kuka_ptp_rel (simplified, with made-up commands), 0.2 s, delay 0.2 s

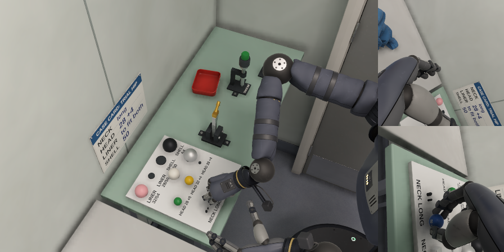R joints 97 22 -117 110 -143 67 -109, 545 -46 861, 25 -31 -92, 86 51 6, 18, tips 15 28 124, 25 61 125, 7 62 125, -10 40 61, -21 40 55. L joints 42 48 -16 144 -143 83 -41, 499 169 1168, 62 -77 -14, -73 -63 26, 96, tips 15 12 123, 21 -106 124, 4 -106 125, -13 -107 122, -28 -104 102. Torso joints 647. Camera 523 557 2058, 10 -59 -80, -99 -11 -3

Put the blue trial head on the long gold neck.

R: PTP_REL {A1 2.78, A2 5.57, A3 2.38, A4 2.69, A5 4.22, A6 1.36, A7 1.83}
R: GRIP(3.0)
R: SET_ring({ring_x 0.1, ring_y 0.9, ring_z -1.3})
R: SET_little({little_x 0.0, little_y 0.0, little_z -1.3})
L: PTP_REL {A1 -0.16, A2 0.10, A3 0.15, A4 -0.05, A5 0.08, A6 -0.17, A7 -0.05}
